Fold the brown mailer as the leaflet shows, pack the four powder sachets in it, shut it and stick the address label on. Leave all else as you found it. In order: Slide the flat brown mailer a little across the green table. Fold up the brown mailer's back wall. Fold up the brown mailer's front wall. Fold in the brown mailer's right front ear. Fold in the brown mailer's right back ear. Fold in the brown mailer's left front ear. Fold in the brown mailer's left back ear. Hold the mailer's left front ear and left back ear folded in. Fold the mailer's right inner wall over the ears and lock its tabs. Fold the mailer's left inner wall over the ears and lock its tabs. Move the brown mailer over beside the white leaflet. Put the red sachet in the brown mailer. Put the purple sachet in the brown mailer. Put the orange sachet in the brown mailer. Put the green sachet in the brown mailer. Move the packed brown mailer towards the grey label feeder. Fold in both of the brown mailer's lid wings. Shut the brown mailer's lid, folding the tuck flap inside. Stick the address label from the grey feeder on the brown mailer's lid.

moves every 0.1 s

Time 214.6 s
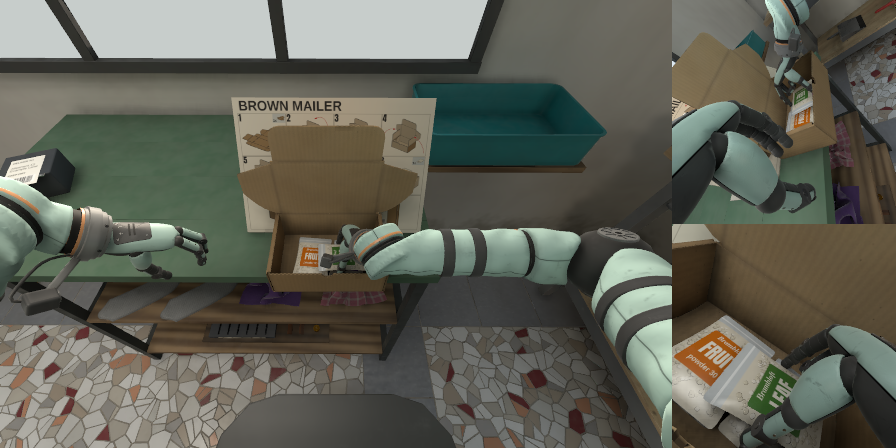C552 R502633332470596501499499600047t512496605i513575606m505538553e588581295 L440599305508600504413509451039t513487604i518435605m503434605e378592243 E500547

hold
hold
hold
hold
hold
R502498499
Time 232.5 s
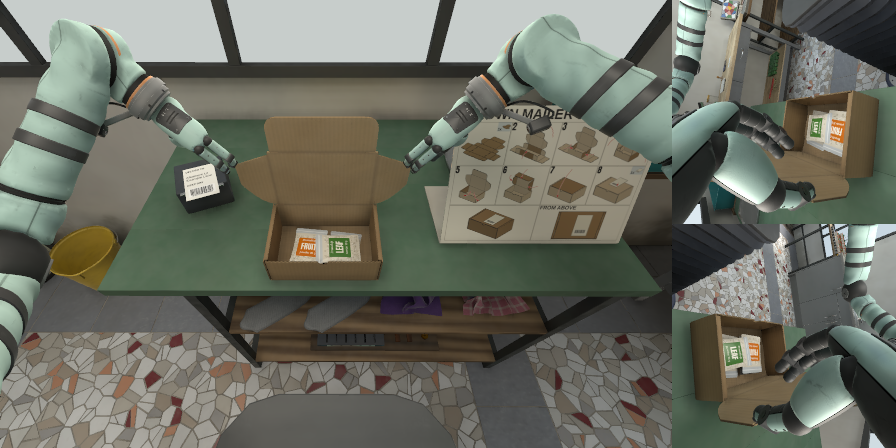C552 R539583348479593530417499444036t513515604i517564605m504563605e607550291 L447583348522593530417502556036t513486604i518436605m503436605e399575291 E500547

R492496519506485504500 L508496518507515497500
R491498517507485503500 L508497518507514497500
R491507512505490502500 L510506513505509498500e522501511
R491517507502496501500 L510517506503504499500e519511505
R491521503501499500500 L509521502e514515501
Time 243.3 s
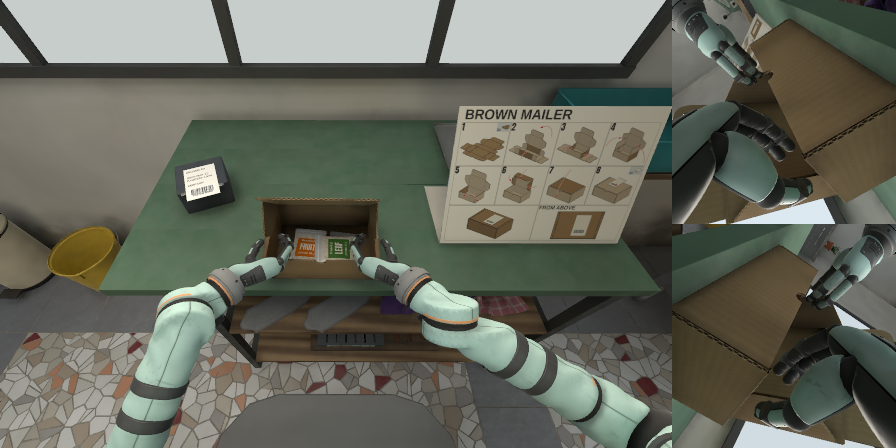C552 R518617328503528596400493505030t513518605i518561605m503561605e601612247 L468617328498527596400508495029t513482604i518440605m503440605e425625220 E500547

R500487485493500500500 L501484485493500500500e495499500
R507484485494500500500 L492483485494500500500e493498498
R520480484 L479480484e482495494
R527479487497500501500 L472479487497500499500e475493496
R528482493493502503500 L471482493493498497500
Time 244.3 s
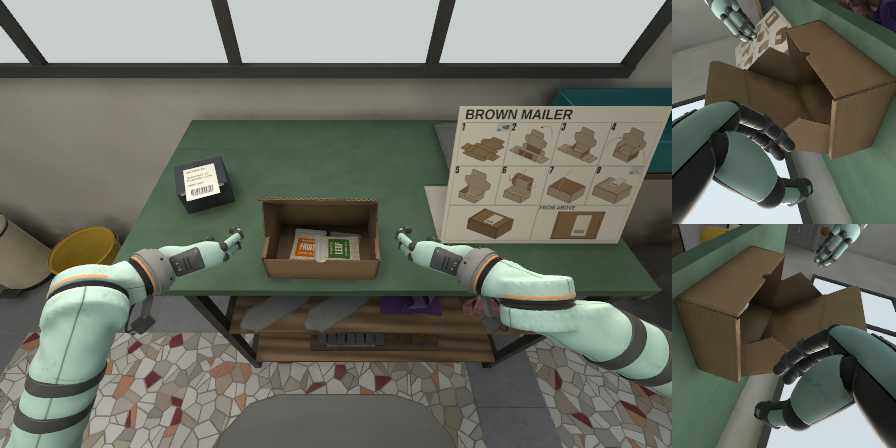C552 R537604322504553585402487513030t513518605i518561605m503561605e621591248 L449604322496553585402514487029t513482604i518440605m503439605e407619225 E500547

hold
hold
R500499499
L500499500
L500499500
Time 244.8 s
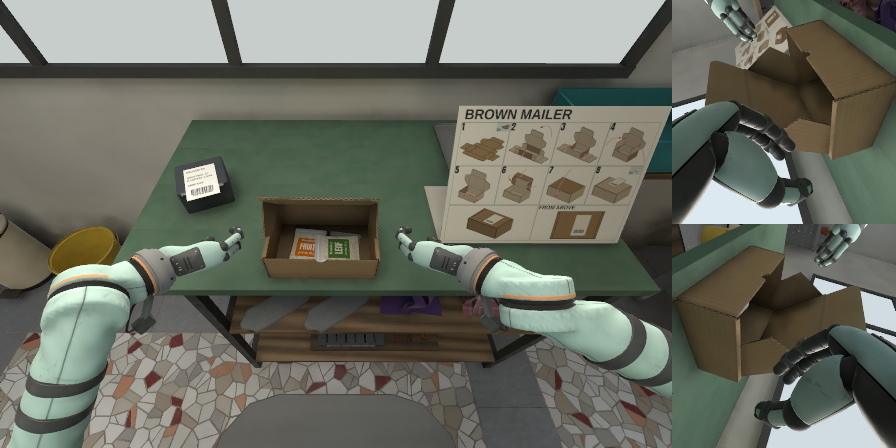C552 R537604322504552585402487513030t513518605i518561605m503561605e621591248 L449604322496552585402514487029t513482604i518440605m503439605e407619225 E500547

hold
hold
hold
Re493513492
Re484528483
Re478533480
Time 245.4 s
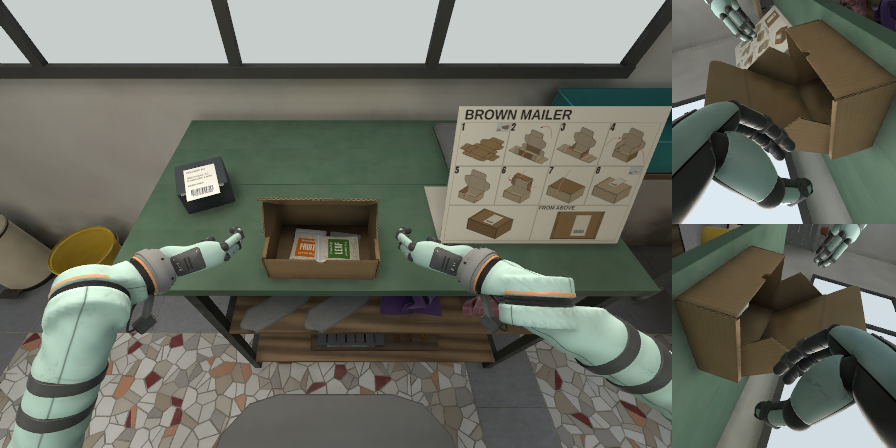C552 R537604322504552585402487513030t513518605i518561605m503561605e618597245 L449604322496552585402514487029t513482604i518440605m503439605e407619225 E500547

Re474534480
Re469534480
Re464533481
Re459532482
Re454530483
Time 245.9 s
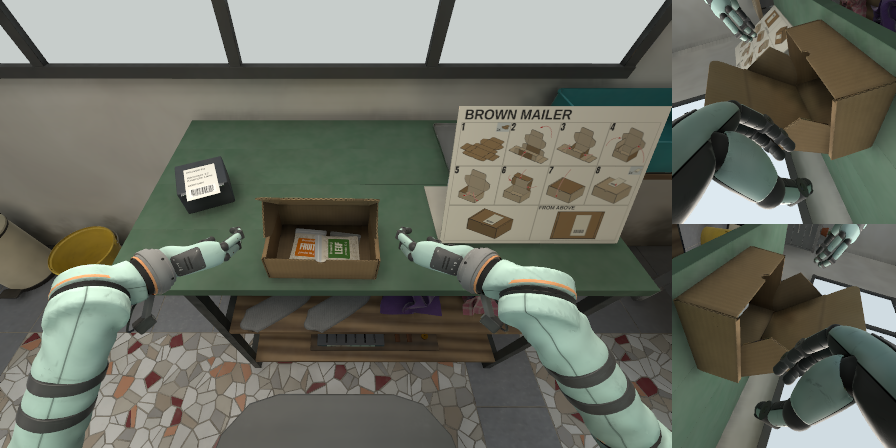C552 R537604322504552585402487513030t513518605i518561605m503561605e600615234 L449604322496552585402514487029t513482604i518440605m503439605e407619225 E500547

R499497501498501501500t500497500i500503500m500503500e459522492 L499499502499502499500t500503500i500496500m500497500
R500493507492504504500e478509514 L496500511493505496500e485493520
R500489513487507506500 L493501519487507494500e476487533
R500488516485508507500 L492502522485509493500e474483536
R500487516484508507500 L492502523485509492500m500499500
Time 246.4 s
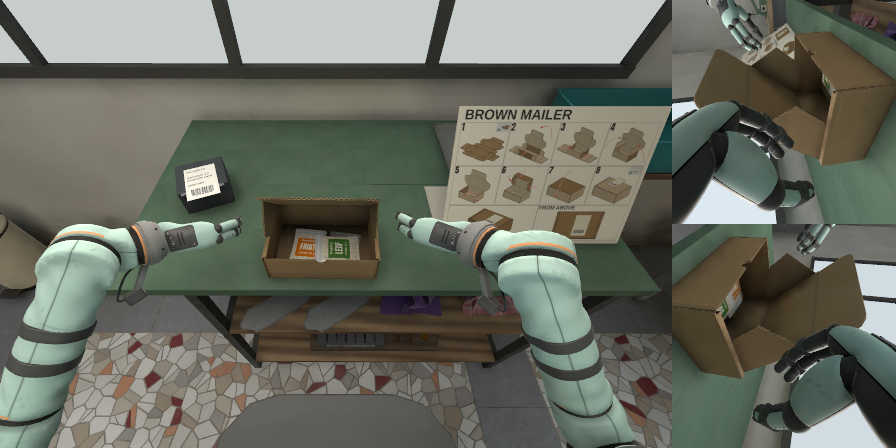C552 R537601328506569572405482525035t513516605i518564605m503564605e588620243 L447606330511567573402522495035t512485604i518436605m503437605e398614237 E500547

R500487514484507507500 L492501522485509492500
R501487513485507507500 L493500523486509493500
R501487514485508507500 L497501529486509494500
R500485514485509507500 L502503537485509495500
R497478513487510506500 L504504544484510496500e513477559
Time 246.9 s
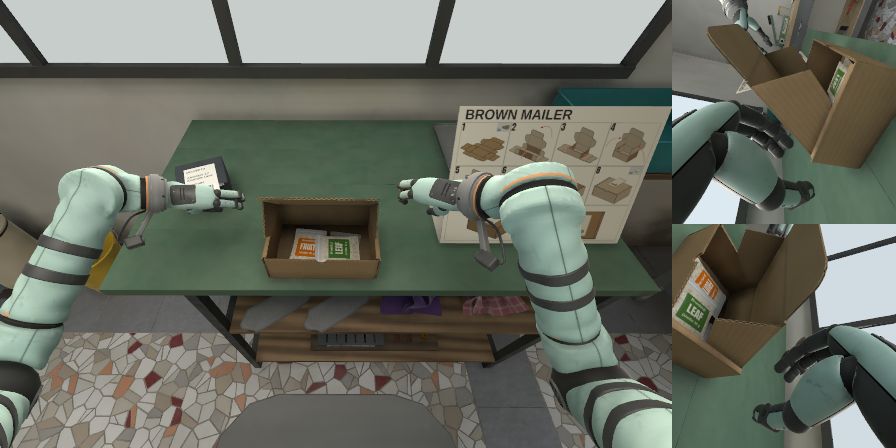C552 R537594335505588548413480545036t513516605i518564605m503564605e588612265 L446609347532582547406533504036t512485604i518436605m503436605e393603261 E500547

R494471512488512505500 L507505547485510497500
R492468511489514505500e495472541 L512508544487509498500
R490469509490515506500e492473536 L520512535489509498500
R483474503494515507500e488480528 L531519522492508498500
R477478497498516508500e484486521 L539525512495507499500
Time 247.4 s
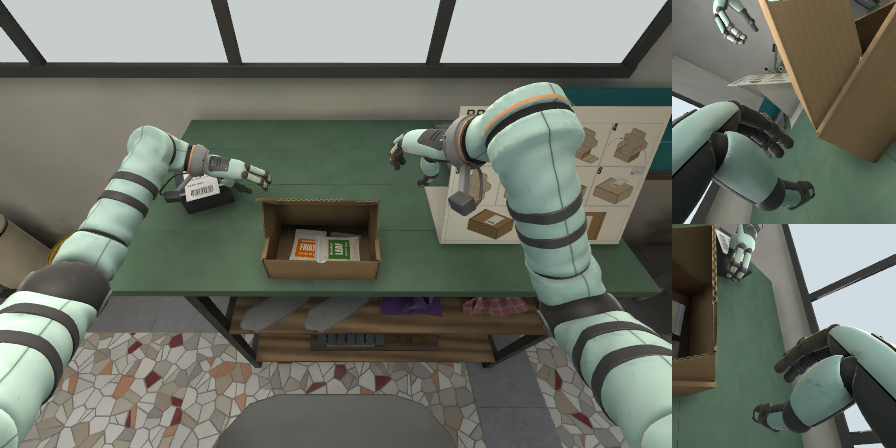C552 R529580339505595531431481570036t513516605i518564605m503564605e585598284 L457617365543588521410541513036t512485604i518436605m503436605e410590288 E500547

R474480494499516509500e480489518 L541526507497506499500
R473481495499516509500e477488517 L539522503498504499500
R472482495499517508500e474488517 L536517500
R472483493500517508500 L533512497
R472487489503516508500 L529509495
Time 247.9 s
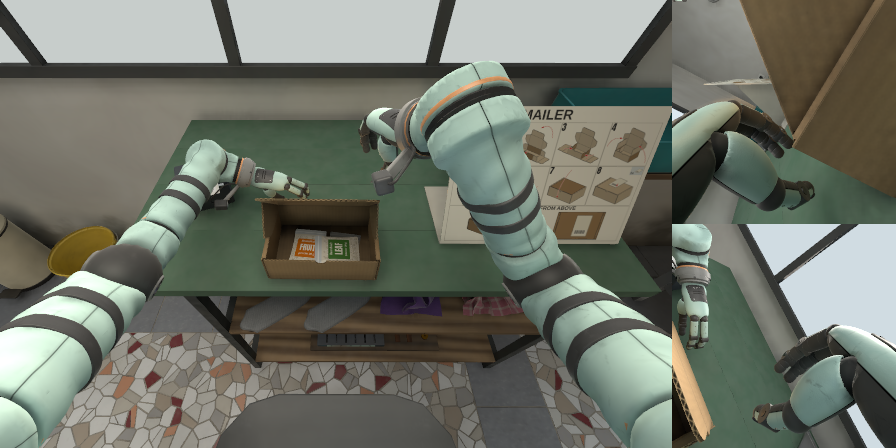C552 R514571336500596530461473588036t513516605i518564605m503564605e572591294 L477628367545588516411543517036t512485604i518436605m503436605e426590295 E500547

R471492484505516507500 L524507494
R470499478507515506500e469505500 L517504493
R470504474509515505500e470508495 L510501493
R470506473510515505500e458520483 L504499496
R471507475510514505500e454525474
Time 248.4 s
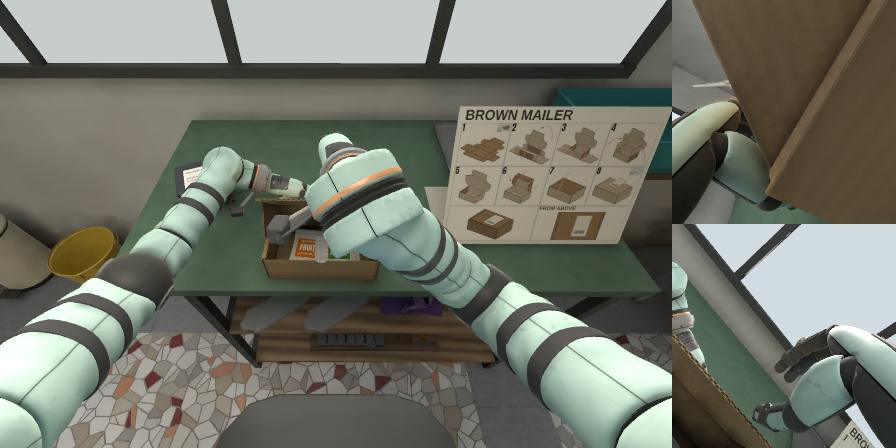C552 R499572326500590543488458590036t513515605i518564605m503564605e551596291 L483630365545588517411543516036t512485604i518436605m503436605e429593294 E500547

R477510482508511504500e472518479 L500499498500501500500
R485513491505507503500e492509489
R495517501502504501500 L502498499
R501519507
R502517509
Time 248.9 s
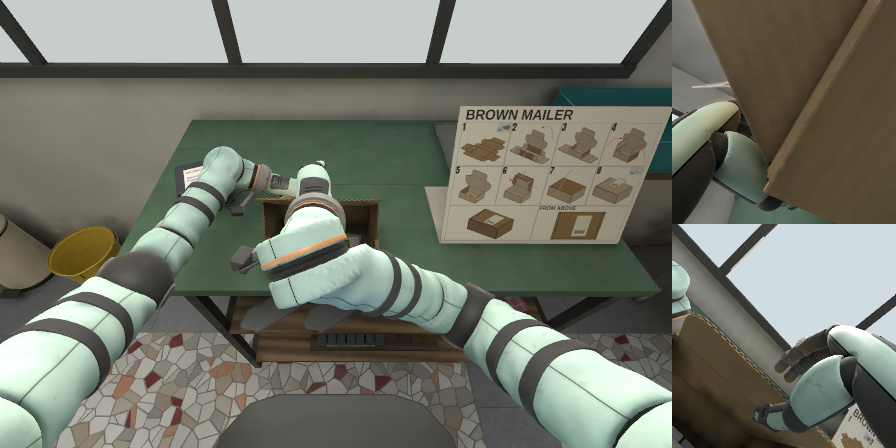C552 R492580324502587550501450587036t513515605i518564605m503564605e547602286 L483630365545588516411543517036t512485604i518436605m503436605e430592294 E500547

R502512507
R501506503
hold
hold
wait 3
R501498499
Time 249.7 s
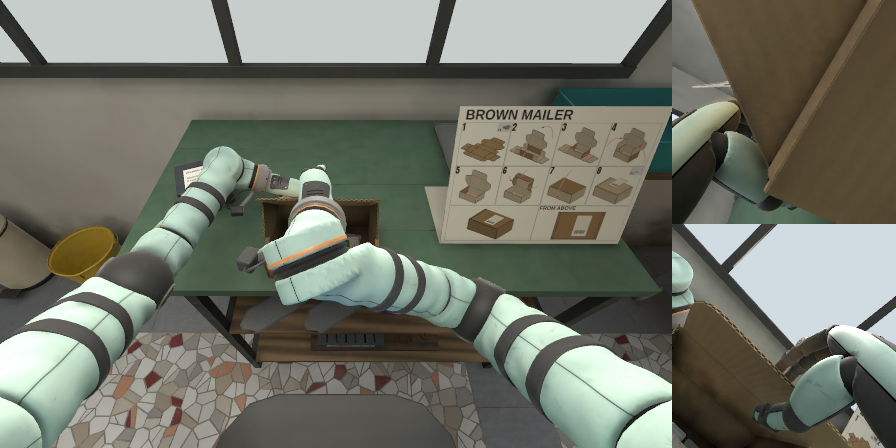C552 R492584326502587550501450587036t513515605i518564605m503564605e551601287 L483630365545588516411543517036t512485604i518436605m503436605e429592294 E500547

L501497498
R501498498
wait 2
Rt500502500i500499500m500499500
Rt500506500i500495500m500496500
hold
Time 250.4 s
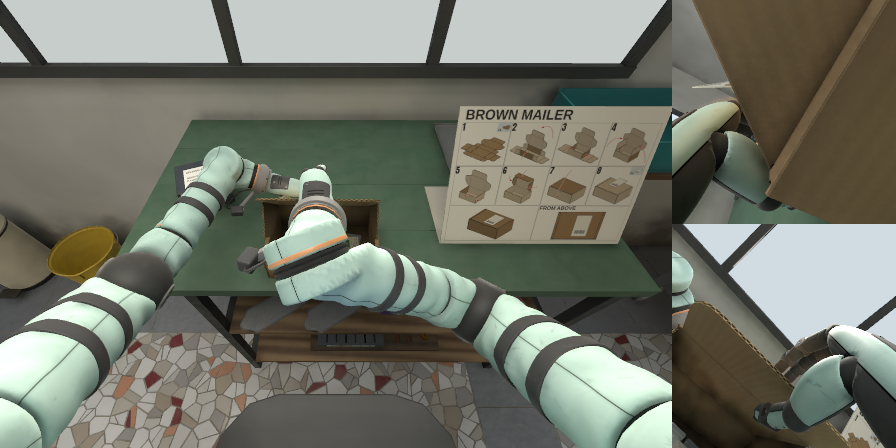C552 R492584326502587550501450587032t513517605i518562605m503562605e551601287 L483630365545588516411543517036t512485604i518436605m503436605e429593294 E500547

Rt500505500i500496500m500496500
Rt500505500i500496500m500496500
Rt499505500i500496500m500496500
Ri500496500m500496500
Rt500505500i500496500m500496500
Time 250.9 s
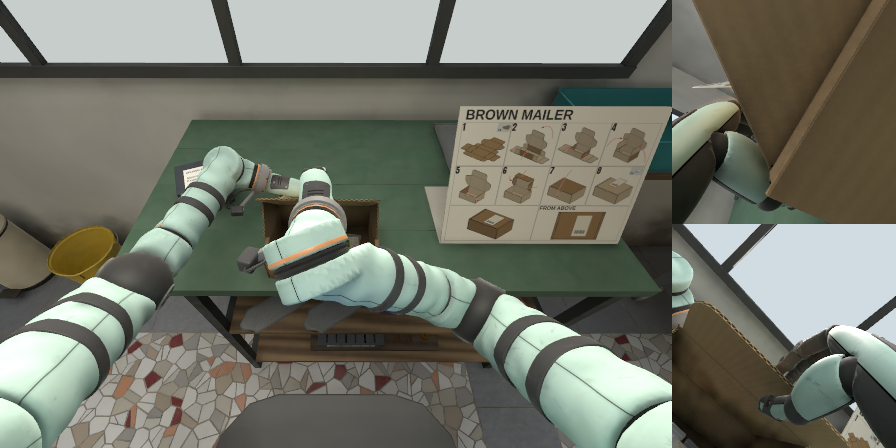C552 R492584326502587550501450587018t513525605i517555605m503556605e551601287 L483630365545588516411543517036t512485604i518436605m503436605e429593294 E500547

Rt500505500i500496500m500496500
Rt500505500i500495500m500496500
Rt500505500i500495500m500495500
Rt500505500i500495500m500495500
Rt500505500i500495500m500495500
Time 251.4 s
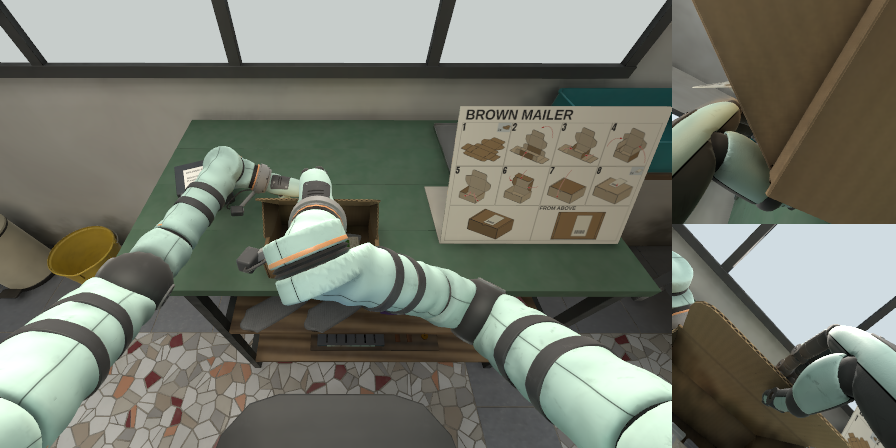C552 R492584326502587550501450587005t513532605i518549605m503549605e551601287 L483630365545588516411543517036t512485604i518436605m503436605e429593294 E500547

Rt500505500i500498500m500495500
Ri500501500m500495500
Rt501512495i500492497m501497498
Rt503527486i499481492m501492495
Rt506538473i498474485m501487491
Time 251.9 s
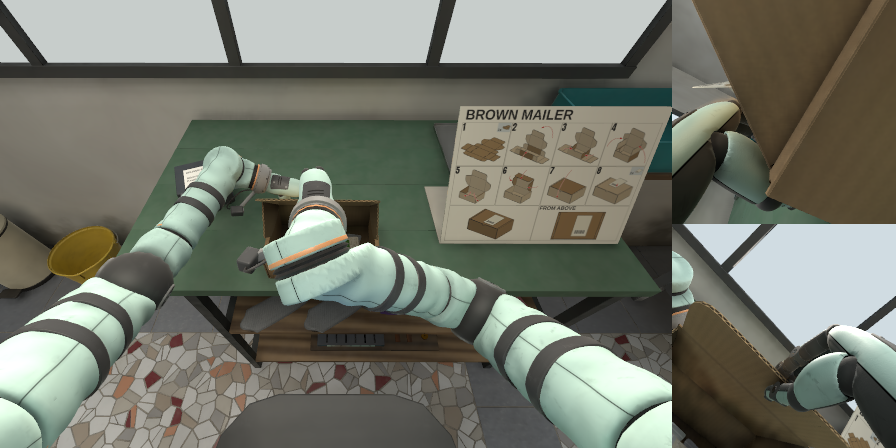C552 R492584326502587550501450587000t513536604i517546605m504547605e551601287 L483630365545588516411543517036t512485604i518436605m503436605e429593294 E500547

Rt506538473i498474484m501486492
Ri499473484
hold
Rt507538473
hold
R501499499500500500500
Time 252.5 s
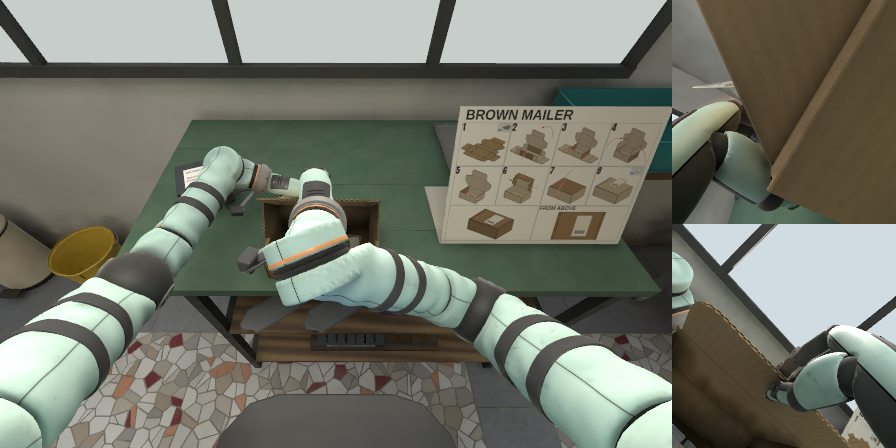C552 R492584326502587550501450587000t512536604i517545605m501546604e552601287 L483630365545588516411543517036t512485604i518436605m503436605e429593294 E500547

hold
hold
R501502495507499502500
R502506492515498504500
R502508491517497504500
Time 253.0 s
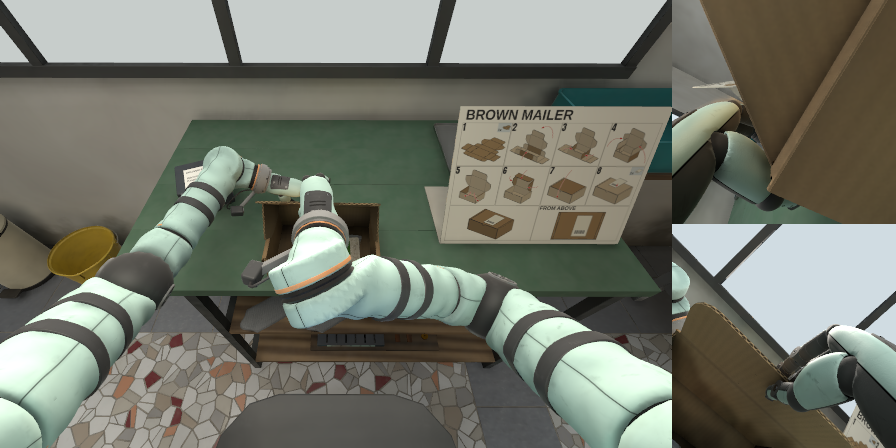C552 R492584325500582557501443582000t512536604i517545605m501546604e558599289 L483630365545588516411543517036t512485604i518436605m503436605e430593294 E500547

R502509492517496504500e526486511
R502509494517496504500e523484511
R502509496516496503500e519486509
R502509498516496503500e515487508
R502509499517496503500t506537474m504486492e512487507
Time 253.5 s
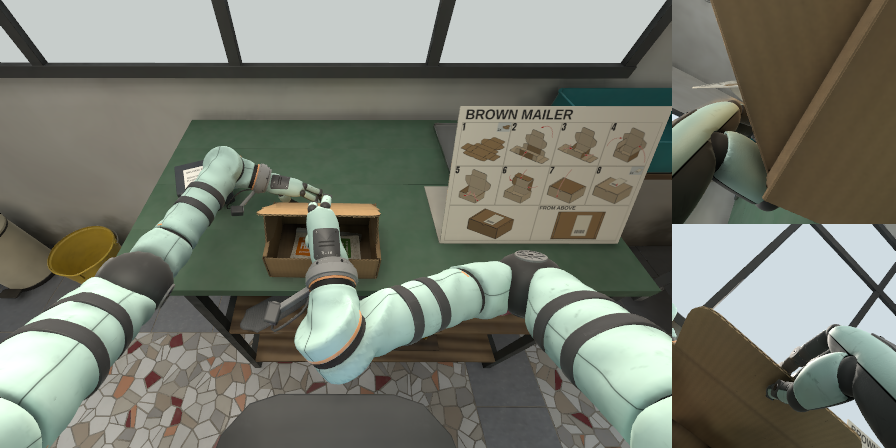C552 R492589322489556582500418557000t513537604i517546605m501546604e568592294 L483630365545588516411543517036t512485604i518436605m503436605e429593294 E500547

R501509500517495503500
R501510503517495502500 L501499499
R501511505516495502500
R501511507516494502500t507536474i498472483m503486493
R501512510516494501500 Lt500501500
